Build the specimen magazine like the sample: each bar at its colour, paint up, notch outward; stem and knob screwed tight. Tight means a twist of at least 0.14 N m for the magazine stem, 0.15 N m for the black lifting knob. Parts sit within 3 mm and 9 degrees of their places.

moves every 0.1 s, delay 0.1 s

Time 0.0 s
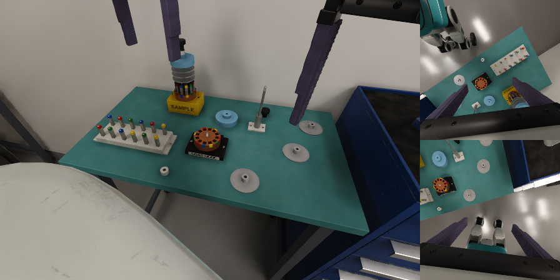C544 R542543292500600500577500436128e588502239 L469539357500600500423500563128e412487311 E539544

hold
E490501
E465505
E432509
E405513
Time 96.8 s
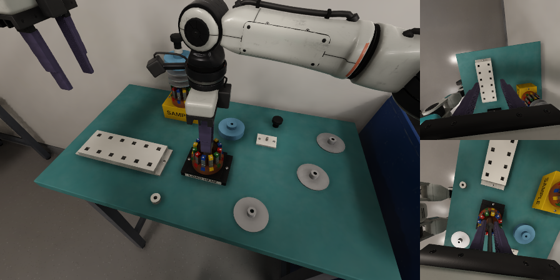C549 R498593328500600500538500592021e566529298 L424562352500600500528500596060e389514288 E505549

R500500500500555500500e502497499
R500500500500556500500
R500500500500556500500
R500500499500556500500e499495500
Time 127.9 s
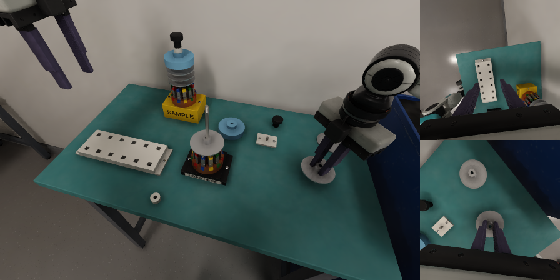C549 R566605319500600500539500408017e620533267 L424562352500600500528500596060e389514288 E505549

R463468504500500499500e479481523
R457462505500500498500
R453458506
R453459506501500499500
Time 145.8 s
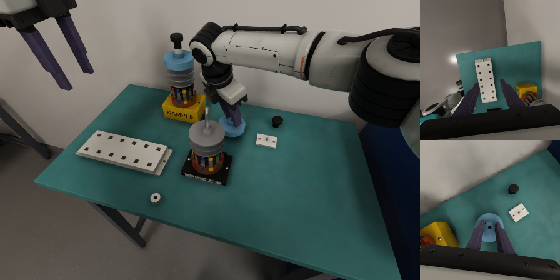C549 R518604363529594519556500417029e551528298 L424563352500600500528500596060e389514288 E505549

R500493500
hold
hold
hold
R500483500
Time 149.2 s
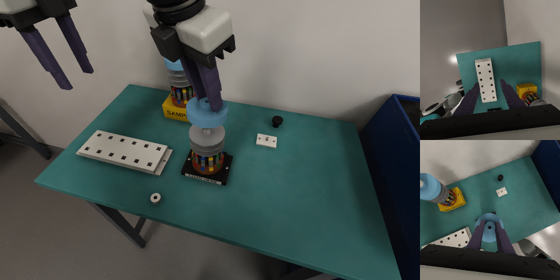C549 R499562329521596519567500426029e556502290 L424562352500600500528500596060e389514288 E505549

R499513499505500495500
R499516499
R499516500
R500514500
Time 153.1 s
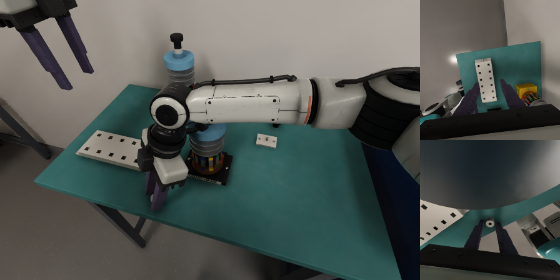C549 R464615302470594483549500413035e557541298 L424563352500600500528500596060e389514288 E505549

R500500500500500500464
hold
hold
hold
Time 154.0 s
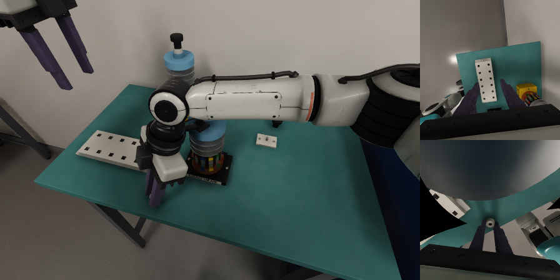C549 R464611303470594483549500413022e557538298 L424562352500600500528500596060e389514288 E505549

R500489500
hold
hold
hold
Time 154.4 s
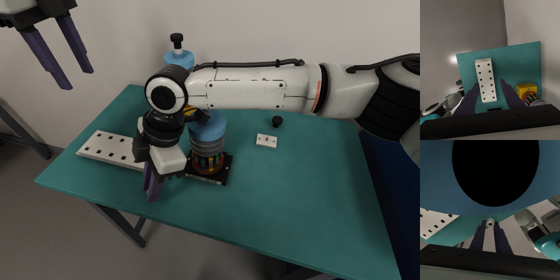C549 R464607303470594483549500413022e558537298 L424562352500600500528500596060e389514288 E505549

R501486501
R503469502
R507454505500500499500e504474499
R512445509500500499500e508468497
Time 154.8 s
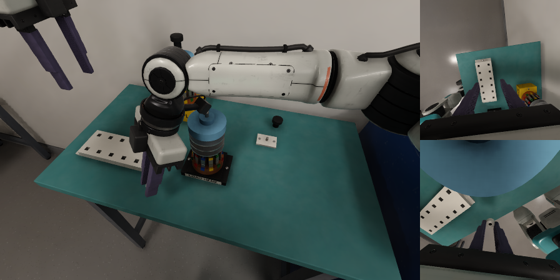C549 R466595304470594484549500413022e559531298 L424563352500600500528500596060e389514288 E505549

R519443515501500498500
R526446520
R533450525501500498500
R537455528501500497500
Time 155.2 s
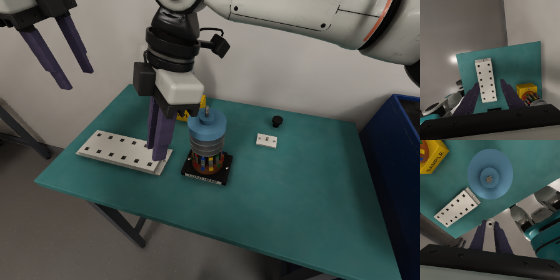C549 R477571312472595485548500412022e565519296 L424562352500600500528500596060e389514288 E505549

R539459531502500496500
R539464530502500496500
R532481524
R523499518501500498500
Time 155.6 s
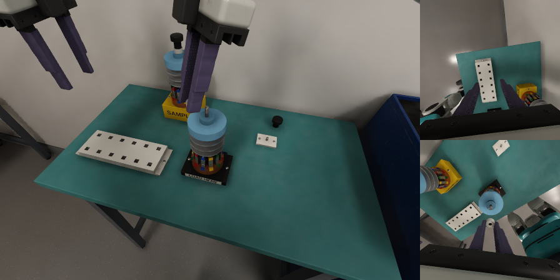C549 R493556324476596487548500412022e570513294 L424562352500600500528500596060e389514288 E505549

R512511510
R503514503e504503500
R500514500
R500511500
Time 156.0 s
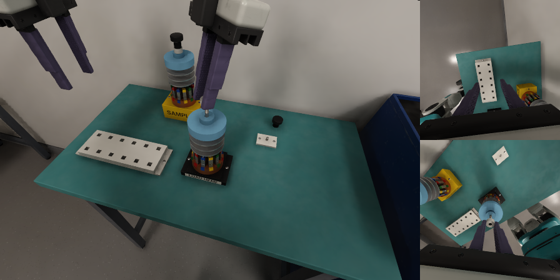C549 R496561326478597488549500413022e571514294 L424562352500600500528500596060e389514288 E505549

R500507500
hold
hold
hold
R499503500
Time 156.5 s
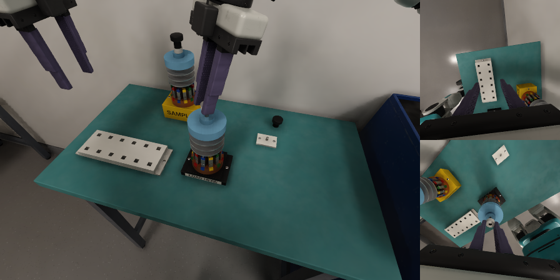C549 R496563326478597488548500412022e572515294 L424562352500600500528500596060e389514288 E505549

R499505500
R499506499
R499506499
R499506499
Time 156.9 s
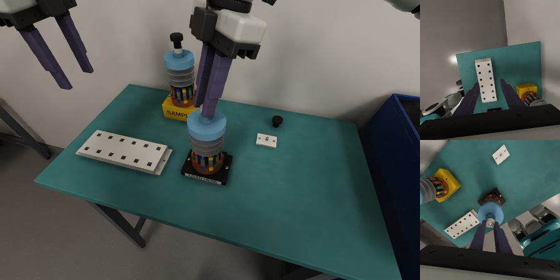C549 R496565326478597488548500412022e572516294 L424562352500600500528500596060e389514288 E505549

R499506499
hold
hold
hold
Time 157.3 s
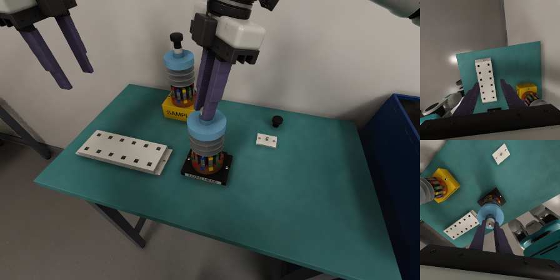C549 R496566326478597488548500412022e572517294 L424562352500600500528500596060e389514288 E505549

R499503500497500504500
R500504500495500508514
hold
R500501500499500503500
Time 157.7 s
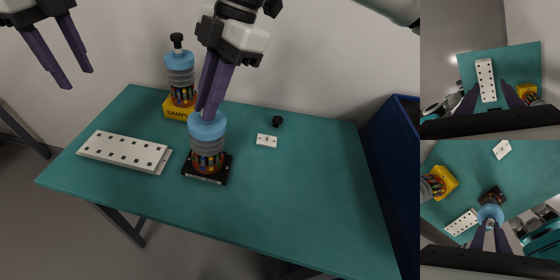C549 R496568326471594484548500413022e575520295 L424562352500600500528500596060e389514288 E505549

hold
hold
hold
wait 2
R500489500
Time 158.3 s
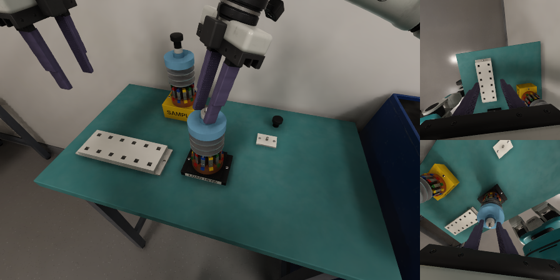C549 R496568326470594484548500413036e576520295 L424562352500600500528500596060e389514288 E505549

R502478501500498500503
R510473507504489500500
R519479514508477500505
R530500522512465501500e503499499
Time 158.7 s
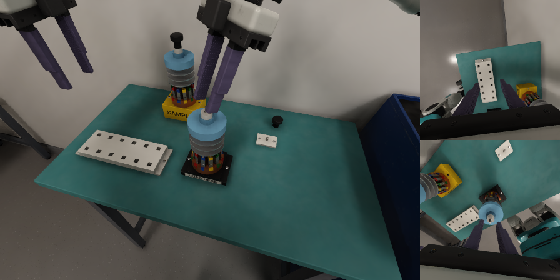C549 R499559329472595484558504419036e574516294 L424562352500600500528500596060e389514288 E505549

R538522527515457501509e511510501
R542532530515453500500e512516501
R541533530514451500503e509515501
R541533529513451499500
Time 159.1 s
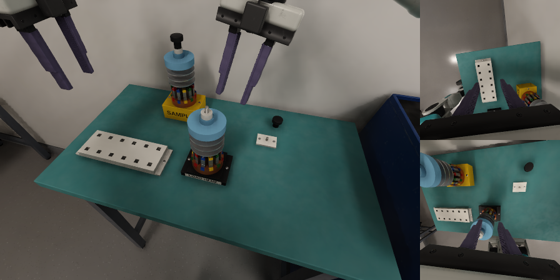C549 R515568340480597488595517473048e578522294 L424562352500600500528500596060e389514288 E505549

R541532530512451498503
R541532530511451497500
R541532529510450497504
R541532530509450496500e500511501
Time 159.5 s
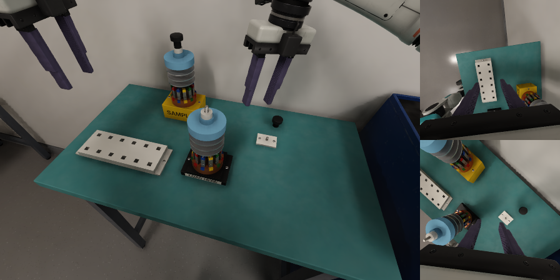C549 R533582353489599493587513547055e580529295 L424562352500600500528500596060e389514288 E505549

R541532530508451496503e498509501
R538534528507454495500e495511503
R532536524505460495500
R519532516503475497500
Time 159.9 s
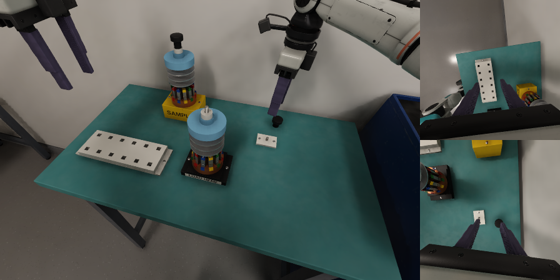C549 R551597365498600498536503593058e577534296 L424562352500600500528500596060e389514288 E505549

R508526507502489498500
R501514502
R500504501
hold
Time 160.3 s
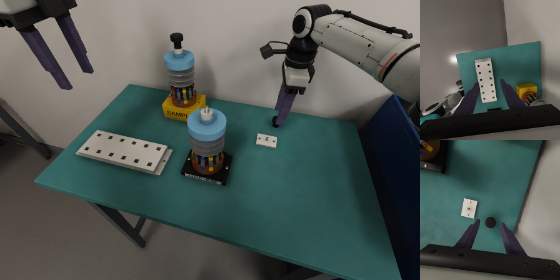C549 R555606367500600500520500598058e577538296 L424562352500600500528500596060e389514288 E505549

hold
R499506500500500500497
R500513501500500501493
R500516501
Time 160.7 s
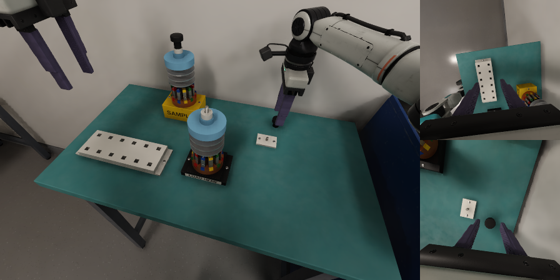C549 R555608368500600500520500598058e577539296 L424562352500600500528500596060e389514288 E505549

R500515500
R499509500500500500494
hold
hold
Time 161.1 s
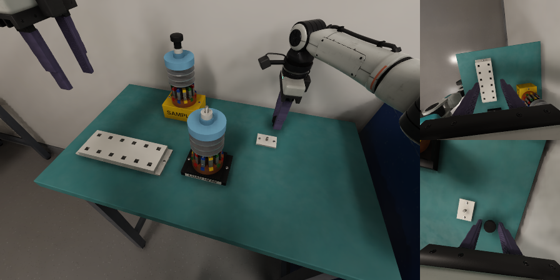C549 R554613368500600500520500598046e576541296 L424562352500600500528500596060e389514288 E505549

R501500500500500499493
hold
R500500500500500500493
hold
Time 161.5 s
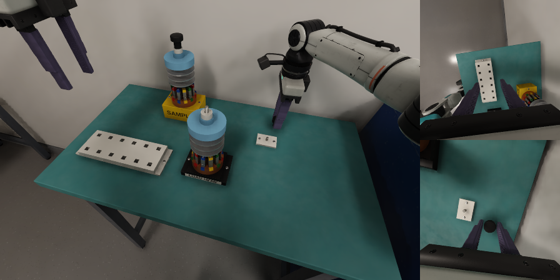C549 R555613368500600500520500598033e576541296 L424562352500600500528500596060e389514288 E505549

R500500500500500500493
hold
R500498500500500500493
R500492500500501500504
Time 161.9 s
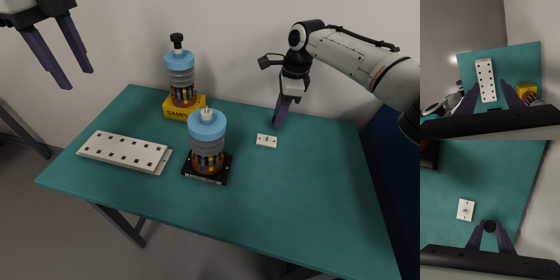C549 R554612368500600500520500598032e576541296 L424562352500600500528500596060e389514288 E505549

R500485500
R500482500
R500483500
R500489500
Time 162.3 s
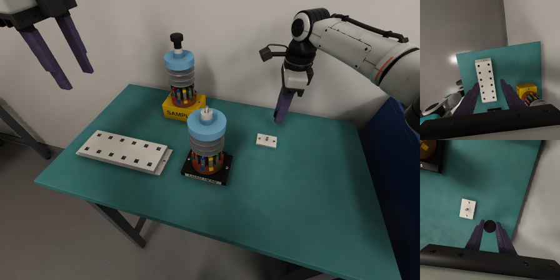C549 R555605368500600500521500598032e576538296 L424562352500600500528500596060e389514288 E505549

hold
hold
hold
R489490492500485500500
R477478484500470500500e513487497 Le500501500
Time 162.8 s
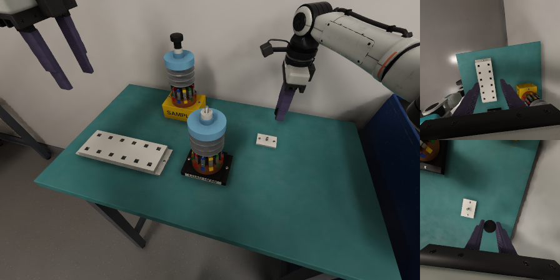C549 R554604367500600500518500598032e577537296 L424562352500600500528500596060e389514288 E505549

R469469478500460500500e510483497
R465465473499454501500e507483497
R463463472499450500500e502482497
R462463472499450500500e495482499
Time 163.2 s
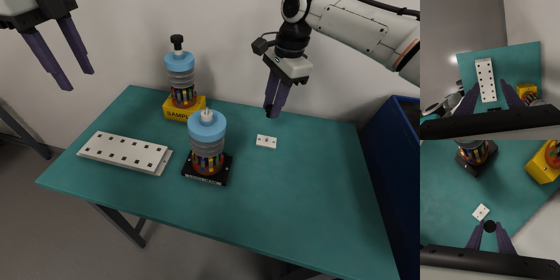C549 R540591358500600501456499590032e581530295 L424563352500600500528500596060e389515288 E505549

R461463472499450500500e490482500
R462463472499450500500e486482501
R462463473499449500500e484482500
R462463473499450500500e479482501
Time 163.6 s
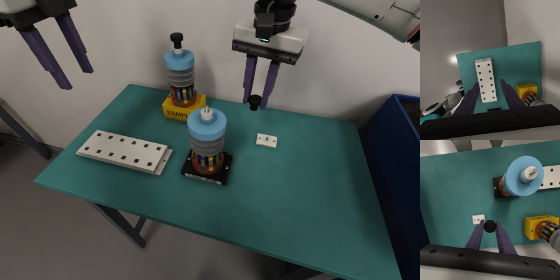C549 R523574346501600501406500534032e575521295 L424562352500600500528500596060e389514288 E505549

R462463472499450500500e478475498
R462464472499450501500e477473496
R462466473499450501500e474479496
R465472475500454500500e474486497
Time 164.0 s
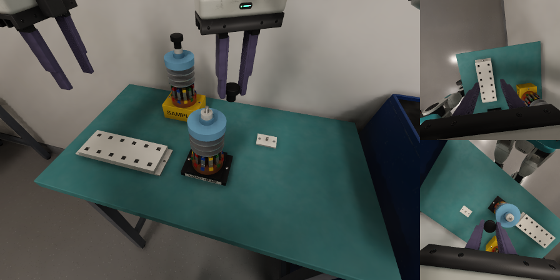C549 R506558334500600500409500459032e565511294 L424562352500600500528500596060e389514288 E505549

R476491483500469500500
R489511492500484500500
R497518498499494501500
R500515500
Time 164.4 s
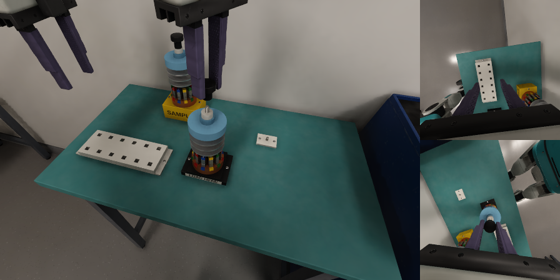C549 R498556327501600500433501426032e561512294 L424562352500600500528500596060e389514288 E505549

R500513500
R500512500
R500508500
hold
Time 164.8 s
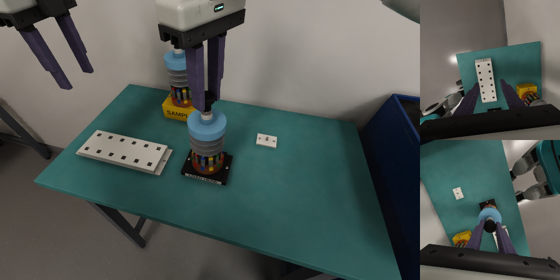C549 R498562327500600500433500426032e562514295 L424562352500600500528500596060e389514288 E505549

hold
R499501500500525500500
R499501500500549500500e501494498
R499501500500558500500
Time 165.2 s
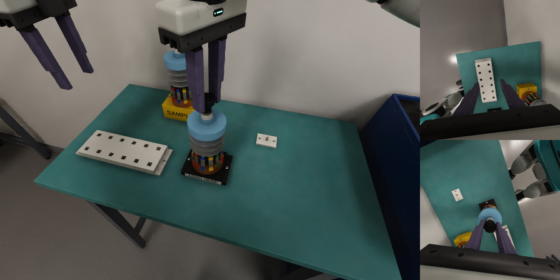C549 R498562327500600500416500445032e562513295 L424562352500600500528500596060e389514288 E505549

R499501500500559500500
R499501500500558500500e501494498
R500501500500558500500
R500501500500559500500e501493497
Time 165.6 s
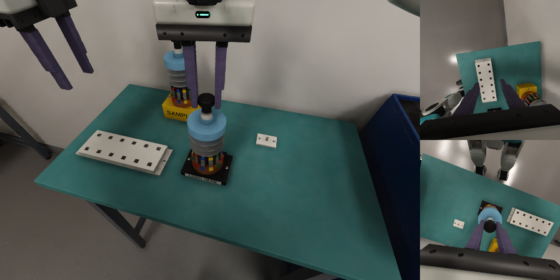C549 R497562327500600500404500530032e563511294 L424563352500600500528500596060e389514288 E505549

R500501500500559500500
R500501500500558500500e500492497
R500501500500558500500
R500501500500558500500
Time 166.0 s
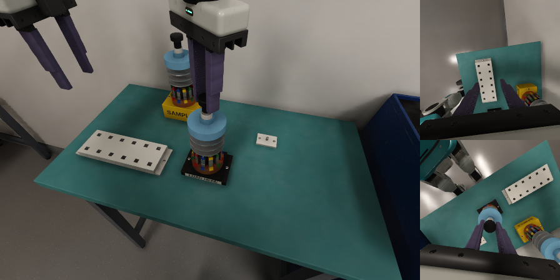C549 R497562327500600500462500593032e563507293 L424562352500600500528500596060e389514288 E505549

R500501500500559500500e499491497
R500501500500559500500
R500501500500558500500
R500501500500558500500e499491496
